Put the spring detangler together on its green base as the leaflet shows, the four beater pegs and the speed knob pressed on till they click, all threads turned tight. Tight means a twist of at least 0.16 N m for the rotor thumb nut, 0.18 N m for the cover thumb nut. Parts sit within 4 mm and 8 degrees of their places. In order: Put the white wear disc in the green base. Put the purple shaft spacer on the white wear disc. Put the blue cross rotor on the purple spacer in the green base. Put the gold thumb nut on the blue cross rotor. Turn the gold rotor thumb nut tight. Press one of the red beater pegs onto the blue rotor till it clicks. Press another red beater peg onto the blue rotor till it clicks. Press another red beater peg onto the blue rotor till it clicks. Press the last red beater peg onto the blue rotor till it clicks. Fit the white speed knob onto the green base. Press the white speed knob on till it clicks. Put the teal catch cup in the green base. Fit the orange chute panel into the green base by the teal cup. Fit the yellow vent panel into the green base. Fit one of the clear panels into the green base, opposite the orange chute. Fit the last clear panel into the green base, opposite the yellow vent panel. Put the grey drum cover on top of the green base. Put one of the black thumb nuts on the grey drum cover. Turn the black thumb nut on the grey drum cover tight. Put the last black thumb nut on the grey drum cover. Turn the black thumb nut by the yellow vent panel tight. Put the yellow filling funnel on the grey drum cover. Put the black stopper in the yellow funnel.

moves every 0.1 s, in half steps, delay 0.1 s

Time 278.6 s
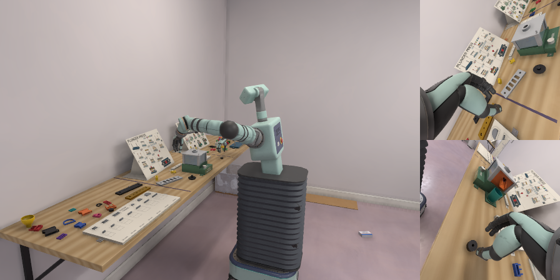C513 R524648827500600499420500440037t513515605i520564606m505564606e612618833 L452603659500600500562500422023t512478605i520443605m506443605e521559592

hold
R503514499
R503534499
R504546500502500501500
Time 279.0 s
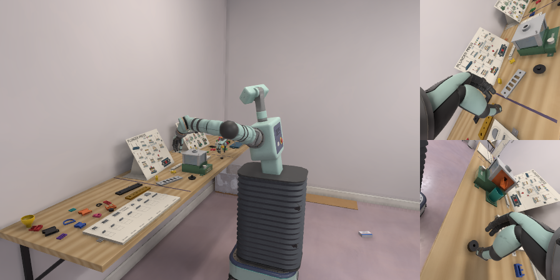C513 R524651827500600499420500440037t513515605i520564606m505564606e612618832 L452603659500600500562500422023t512478605i520443605m506443605e521559592

R504548500
R503540499
R502526501
R503512499
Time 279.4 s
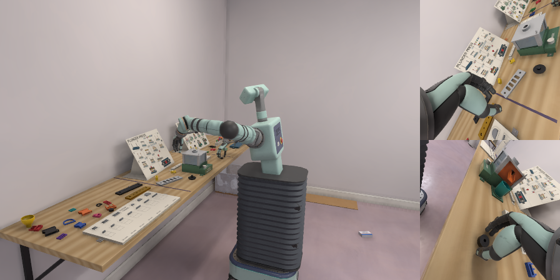C513 R524661827500600500420500440037t513515605i520564606m505564606e612624829 L452603659500600500562500422023t512478605i520443605m506443605e521559592

hold
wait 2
Rt500505500i500494500m500494500
hold
Rt500505500i500494500m500494500
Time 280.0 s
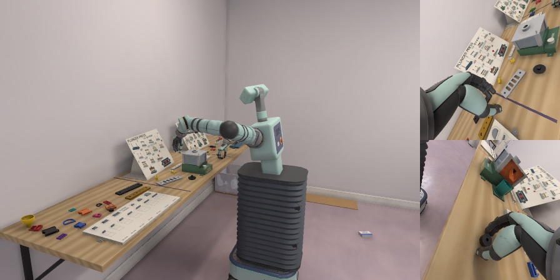C513 R525662827500600500420500440035t513516605i520563606m505563606e612625828 L452603659500600500562500422023t512478605i520443605m506443605e521559592

Rt500505500i500493500m500493500
Ri500493500m500494500
Rt499505500i500493500m500493500
Rt499500500i500493500m500499499
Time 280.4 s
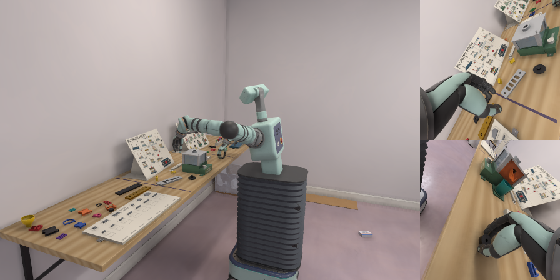C513 R525662827500600500420500440021t513521605i520554606m505555606e612625828 L452603659500600500562500422023t512478605i520443605m506443605e521559592

Rt500504499i500497499m500497498
R500498500t501509497i499497498m500496497
Rt501509498i499499499m500496499
Rt501507498m500497499
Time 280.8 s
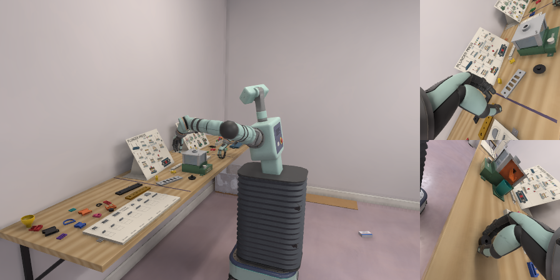C513 R524662827500600500420500440020t513521605i520552606m505554605e612625828 L452603659500600500562500422023t512478605i520443605m506443605e521559592

Rt500505499
Ri500497499
hold
hold
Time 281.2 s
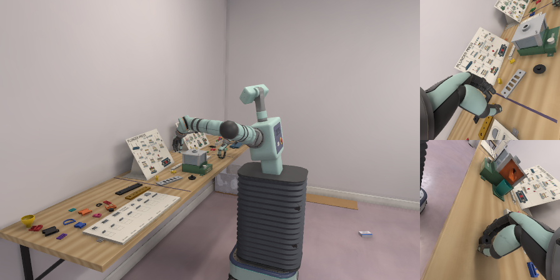C513 R524662827500600500420500440020t513521604i520553606m505554606e612625828 L452603659500600500562500422023t512478605i520443605m506443605e521559592

R503484499
R503466499
R502448501e496478513
R499434497e494472517
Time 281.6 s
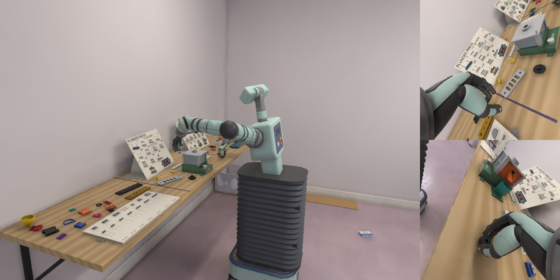C513 R524659827500600500420500440019t513521604i520552606m505554606e612623830 L452603659500600500562500422023t512478605i520443605m506443605e521559592

R495430487500498500500e488466519
R489434472
R480448454500496500500
R471462437498494499500
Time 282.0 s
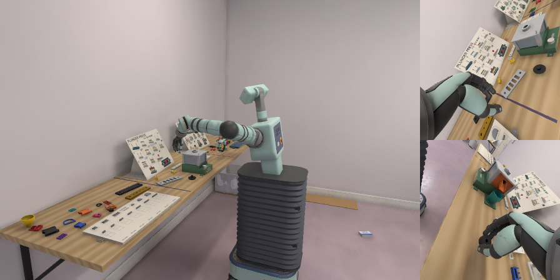C513 R523645824500600501420500440019t513521604i520552606m505554605e611616833 L452603659500600500562500422023t512478605i520443605m506443605e521559592

R464466424497494501500t500507499
R459466412499492502500e437502500
R457466407499492502500t500508498i499497499m500496499e426504497
R457464407499492502500e421500492
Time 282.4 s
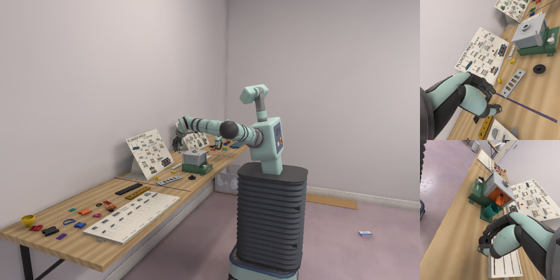C513 R515637808500600501423501436019t513521605i520552606m505554605e600614835 L452603659500600500562500422023t512478605i520443605m506443605e521559592

R457464407499492502500e417496488
R457464407499492502500e412494483
R457466407497492501500e410494478
R456466409497492501500e410492471
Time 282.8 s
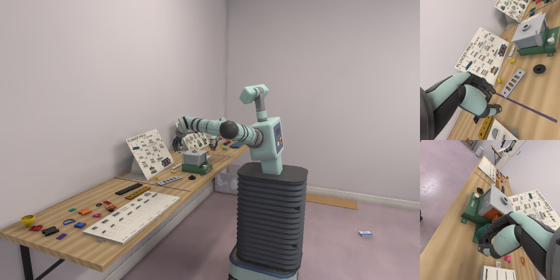C513 R505630788500600501427501431019t513522604i520553605m505554606e582613833 L452603659500600500562500422023t512478605i520443605m506443605e521559592

R456464409499492502500e409488464
R459464408499492502500e410486457
R457464407499494502500e412484452
R457466407499494502500e416480445
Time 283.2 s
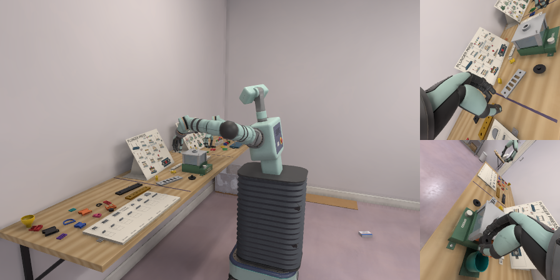C513 R495623768500600501432501427019t513522604i520553605m505554606e563610825 L452603659500600500562500422023t512478605i520443605m506443605e521559592

R458466410499492502500e422478441
R460466413497492501500e428478438
R464474420497494501500e439484438
R469484431499494502500
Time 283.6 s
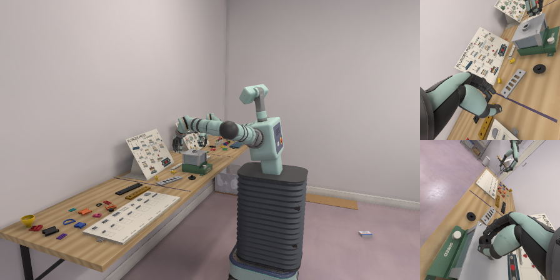C513 R486616748501600501436501424019t513522604i520553605m505554606e545604813 L452603659500600500562500422023t512478605i520443605m506443605e521559592

R477510448
R483534462499498502500
R492540480
R500532496
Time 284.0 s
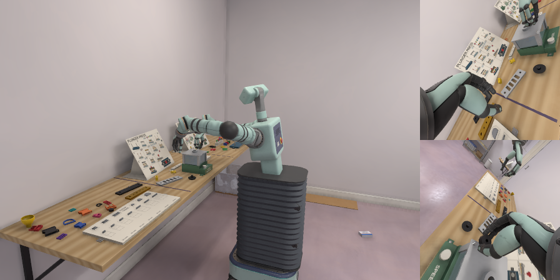C513 R480619735501600501438501422019t513522604i520553605m505554606e538604803 L452603659500600500562500422023t512478605i520443605m506443605e521559592

R502516501t500506499
R504502502499500502500t500505499i500498499m500497499
hold
hold
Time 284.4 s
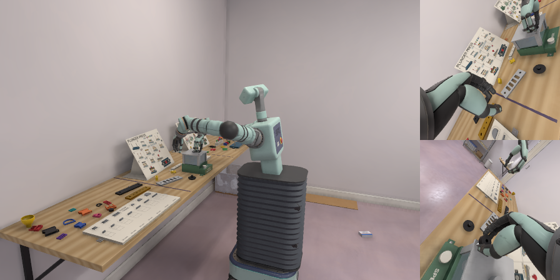C513 R479623735500600500438500421019t513521604i520552605m505554606e539608802 L452603659500600500562500422023t512478605i520443605m506443605e521559592

R502498501
hold
hold
R504498502
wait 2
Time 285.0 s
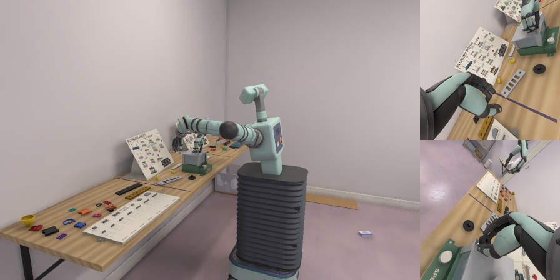C513 R479624735500600500438500421019t513521604i520553605m505554606e539608803 L452603659500600500562500422023t512478605i520443605m506443605e521559592

hold
R501502503
R501506503
R502504501
R504502502
R504504502
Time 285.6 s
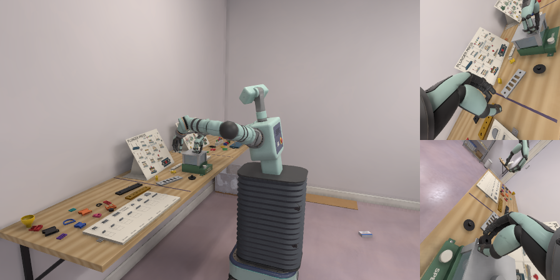C513 R479625735500600500438500422019t513521604i520553605m505554606e539609803 L452603659500600500562500422023t512478605i520443605m506443605e521559592

R502504501
hold
hold
hold
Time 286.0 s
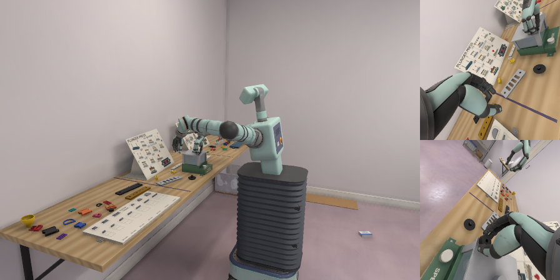C513 R479626735500600500438500421019t513521604i520553605m505554606e540609802 L452603659500600500562501422023t512478605i520443605m506443605e521559592

R504502502t500508498i499497499m500495498
R504508502500506500500
R502506501500538500500e504508500
R501500503500574500500
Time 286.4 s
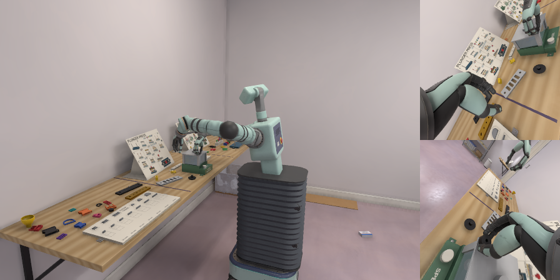C513 R479627735500600500434500425019t514522604i520552605m506554605e540610803 L452603659500600500562501422023t512478605i520443605m506443605e521559592

R503500504500594500500t500510498i500496499e491488496
R502500505500602500500m499494498
R502500505500600500500t501511498i499495499
R502498505501590503500t500508498i499496499m500495498
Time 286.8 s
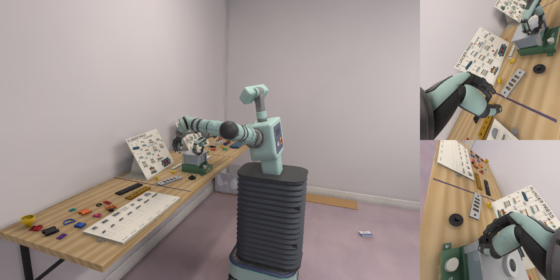C513 R479627735501600500401501486019t513522604i521553605m505554605e536605800 L452603659500600500562500422023t512478605i520443605m506443605e521559592

R501498503501556503500t500503500i499499500m500499500
R501498503502520501500t499499500i500501500m501501500
R503498504t500499500m500502500
Rt500499500i500502500m500503500
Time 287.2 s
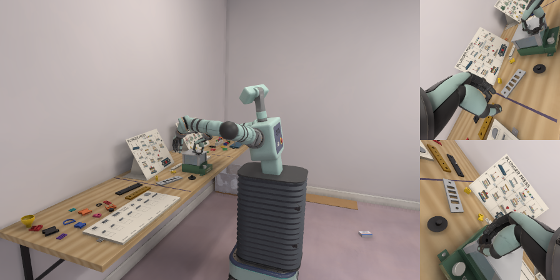C513 R479627735500600500402500519020t514521605i520553605m505554606e534602797 L452603659500600500562501422023t512478605i520443605m506443605e521559592

Rt500498500i500502500m500503500
Rt499495500i500508500m500507500
Rt499494500
Rt499496500
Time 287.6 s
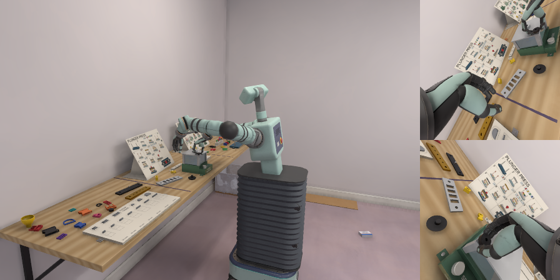C513 R479628736500600500402500519027t514518605i521557605m506558606e534602797 L452603659500600500562500422023t512478605i520443605m506443605e521560592

Rt499500500i499502500
R504498496t500501500
R515498474500496500500e494508481
R523498462500494500500
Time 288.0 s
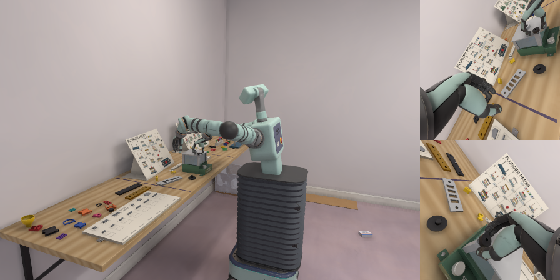C513 R479628735500600500402500519035t513516605i520562605m506563606e534602797 L452603659500600500562500422023t512478605i520443605m506443605e521560592

R525498512500494500500
R517498569500492500500
R490498569498492499500m499494499
R465498530498492499500
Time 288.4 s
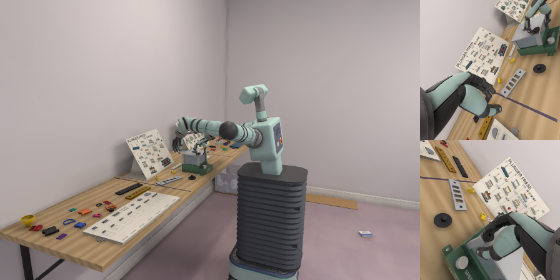C513 R482628737500600501401499514038t513516605i521567606m506565606e536604801 L451603658500600501562501422023t512478605i520443605m506443605e521559592

R466496465500494500500m500499500
R485496419502494501500
R518496433502492501500
R545496478499492502500
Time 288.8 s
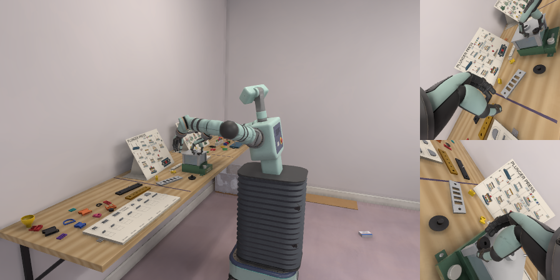C513 R477628731500600501400500508036t512514605i520563605m506562606e533603794 L452603659500600500562500422023t512478605i520443605m506443605e521560592

R539496542499492502500
R517496587500492500500e541520565
R482498572500494500500
R459500524500494500500m499497499
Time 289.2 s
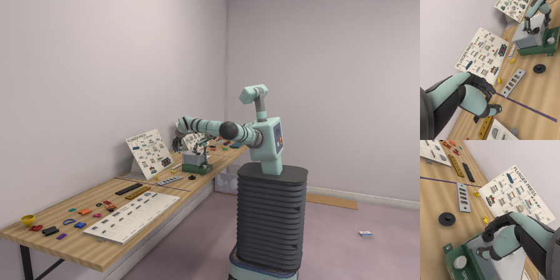C513 R482628740500600500400500501037t513516605i521566606m506564606e539606803 L451603659500600500562500422023t512478605i520443605m506443605e521560592

R469498458500494500500
R495496415500492500500
R528496436500492500500
R547496486499494502500t503504500
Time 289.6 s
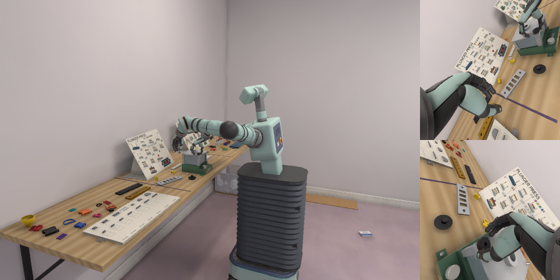C513 R477628732500600500400500496037t510513605i520563605m505562605e534606796 L452603659500600500562500422023t512478605i520443605m506443605e521560592

R534496548499492502500
R506498588500492500500t500501500
R475498568501494498500
R460498518500494500500
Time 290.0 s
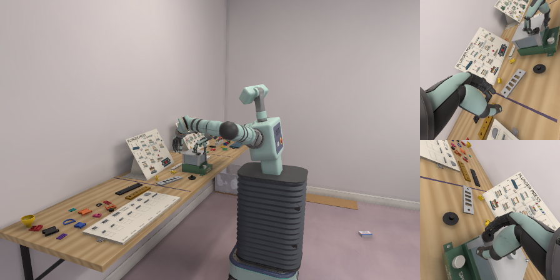C513 R482628738499600500400499491037t513516605i521567606m506565606e539607804 L452603659500600501562501422023t512478605i520443605m506443605e521560592

R476496454500492500500
R503496417500492500500
R534496441500492500500e488508470
R550496489499494502500e511514510
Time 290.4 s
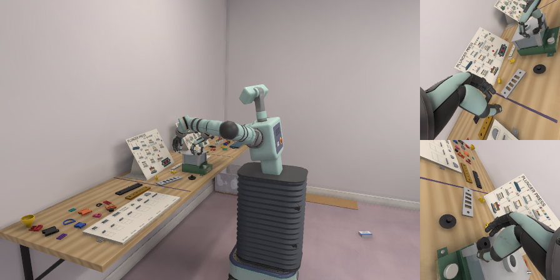C513 R477628732500600500401500485037t510513605i520563605m505563605e536606798 L452603659500600500562500422023t512478605i520443605m506443605e521560592

R529498550499494502500
R495498587500492500500
R466498564501492498500
R457498514500494500500
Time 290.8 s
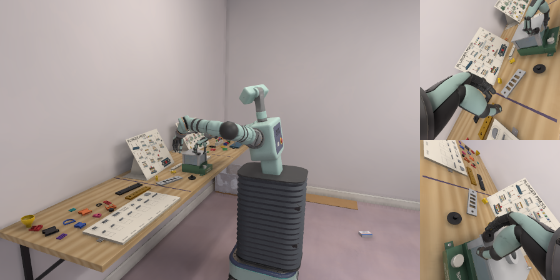C513 R481628738499600500402499479038t512516605i521567606m506565606e540609804 L452603658500600501562501422023t512478605i520443605m506443605e521560592

R481496453500494500500
R514496418500492500500
R541496444499492502500t501500500
R549498495499494502500t503503500
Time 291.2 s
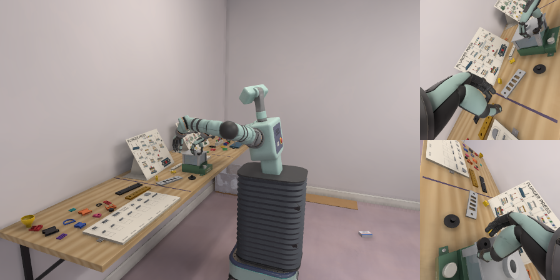C513 R478628732500600500404500474037t510513605i520563605m505563605e536608798 L451603659500600500562500422023t512478605i520443605m506443605e521560592

R523498554500494500500
R487496585500492500500e536512545
R462498559500492500500
R455500509500494500500
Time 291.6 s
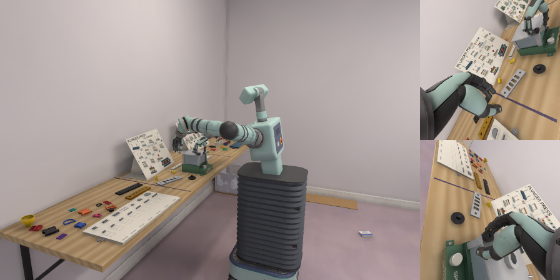C513 R481627738499600500405499468038t513516605i521567606m506565606e541610805 L452603659500600501562501422023t512478605i520443605m506443605e521559592

R485498450500494500500
R524496420500492500500
R549494451500492500500
R550496503500494500500
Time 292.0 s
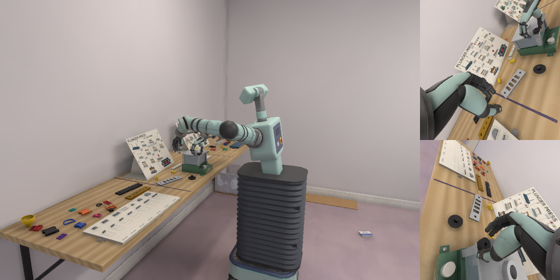C513 R478628732500600500407500463037t510513605i520563605m505563605e538609799 L451603659500600500562500422023t512478605i520443605m506443605e521559592

R517498555499494502500
R477498582500492500500
R453498555501492498500
R453498504500494500500
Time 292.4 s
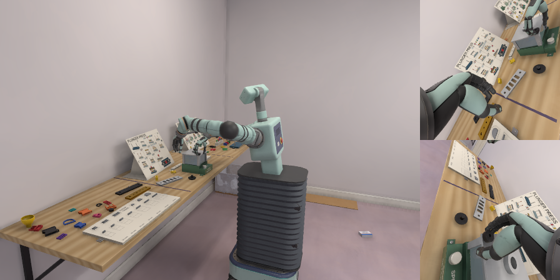C513 R479628740500600500410500457037t513516605i521566606m505564605e542610806 L452603659500600500562501422023t512478605i520443605m506443605e521559592

R492496449499494502500e476506459
R530496421499494502500
R530496444
R512496479500498500500t503504500
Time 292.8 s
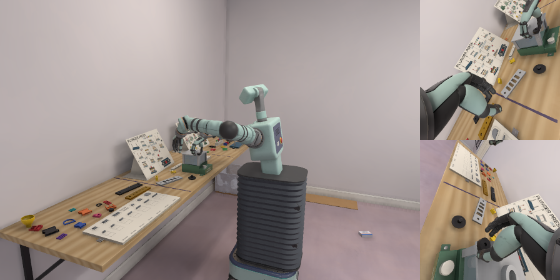C513 R478628731500600500412500453038t510512605i520563605m505563605e538610799 L451603659500600500562500422023t512478605i520443605m506443605e521559592

hold
R502498505500500500500t500501500
R506498505
R528496512500498500500
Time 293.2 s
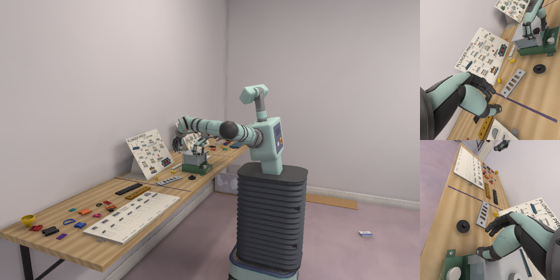C513 R479628729500600500412500452034t513516605i520563605m505563605e538610798 L451603659500600500562500422023t512478605i520443605m506443605e521559592

R540496527500494500500
R509496558500492500500
R469496576500492500500
R447498548500494500500
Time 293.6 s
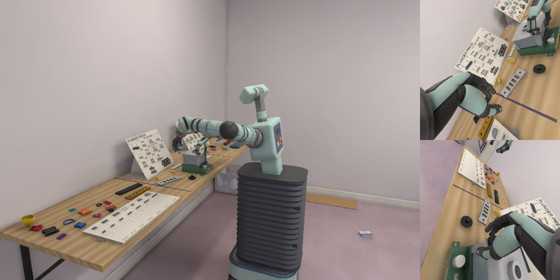C513 R483628735500600500414500449036t513516605i520563605m506567606e542611804 L452603659500600501562501422023t512478605i520443605m506443605e521559592

R454500497500494500500
R496498449500492500500
R541496427502492501500e484508470
R560494460501492503500
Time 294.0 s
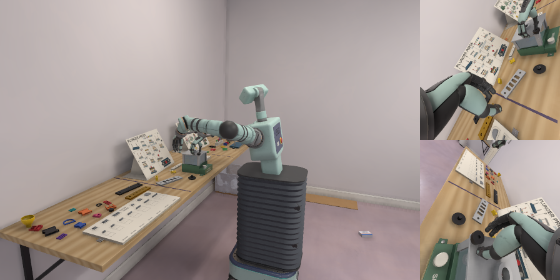C513 R476628736501600500417500444035t512516605i520563605m505563605e539610802 L451603659500600500562500422023t512478605i520443605m506443605e521559592

R550494511499494502500
R506498556498492499500
R459498573498492499500
R441500542500494500500
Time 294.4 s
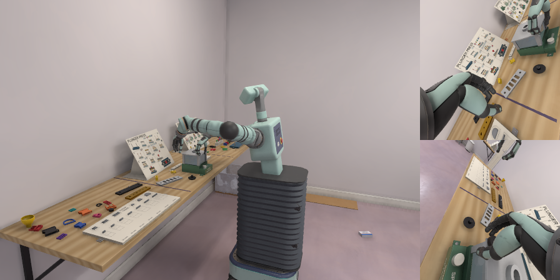C513 R484627735499600500421499439036t512516605i520563605m506567606e542612805 L452603658500600501562501422023t512478605i520443605m506443605e521560592

R454500493500494500500
R503496448500494500500
R549494433502492501500e491508478
R563494469502492501500
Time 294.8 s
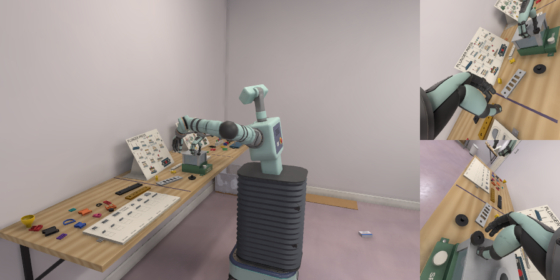C513 R476628735500600499424500435035t511515605i520563605m505563605e539610801 L451603659500600500562500422023t512478605i520443605m506443605e521560592

R547496517500494500500t503504500
R499498555498492499500t501501500
R450500569498492499500
R437500536500494500500
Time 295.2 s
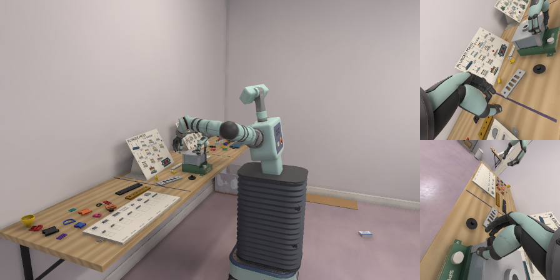C513 R484627735500600500428500430036t512516605i520563605m506566606e542612805 L452603659500600500562501422023t512478605i520443605m506443605e521559592

R457498488500494500500
R510496449502494501500
R557494439501494503500e498512486
R568496476499492502500
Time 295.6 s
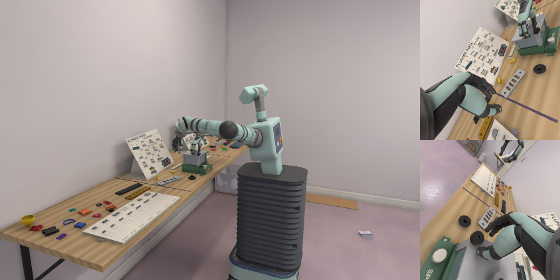C513 R478628733500600500432500426037t509513605i520563605m505563605e539611801 L451603659500600500562500422023t512478605i520443605m506443605e521559592

R547496521500492500500
R490498555500492500500
R442498563498492499500
R436498526501494498500
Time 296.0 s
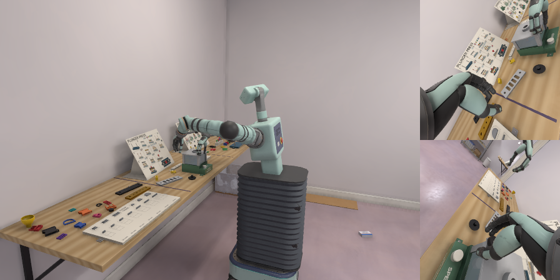C513 R483628736499600500437499423036t512516605i520563605m506566606e543612805 L452603659500600500562501422023t512478605i520443605m506443605e521559592

R461498480500494500500
R516498450499494502500
R564496447501492503500e503516495
R569494483500492500500e517516515
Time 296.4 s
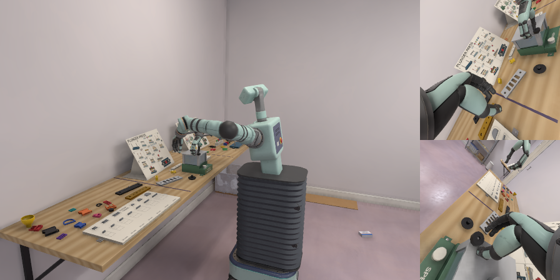C513 R476628734500600500441500419035t511515605i520563605m505563605e539611800 L451603659500600500562500422023t512478605i520443605m506443605e521559592

R543496526500494500500e523510529
R485498553500492500500e512500517
R437498556500492500500e488490492
R433498518501494498500
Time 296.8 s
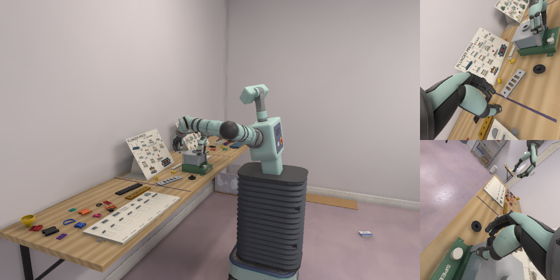C513 R483628736499600500446499416036t512516605i520563605m506566606e542613804 L452603659500600500562501422023t512478605i520443605m506443605e521559592

R462500477500494500500
R521496453499492502500
R572494453501492503500
R572494491500494500500
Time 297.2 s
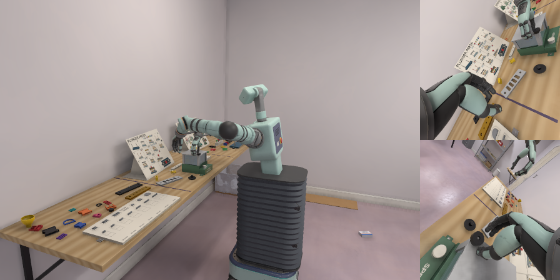C513 R476628734500600500451500413035t511515605i520563605m505563605e538611799 L451603659500600500562500422023t512478605i520443605m506443605e521560592

R540496531500494500500
R480498550500492500500
R430500546499492497500e482488478
R430500510501494498500
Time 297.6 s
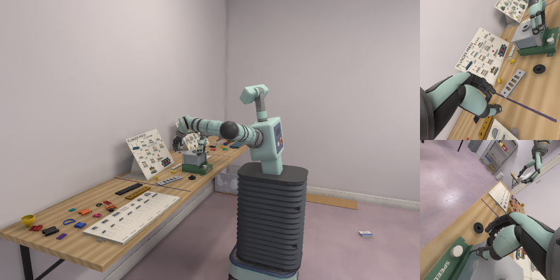C513 R483628737499600500456499410036t512516605i520563605m506566606e541612804 L452603659499600500562501422023t512478605i520443605m506443605e521559592

R464498473500494500500
R529496456501494503500
R578494460501494503500
R572494498499492502500
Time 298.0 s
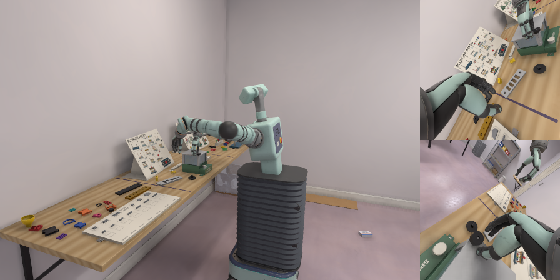C513 R476628734500600500461500408035t512515605i520563605m505563605e537610798 L451604659500600500562500422023t512478605i520443605m506443605e521559592

R536496536500492500500
R474498547499492497500
R426500537499492497500e473486469
R430498501500494500500
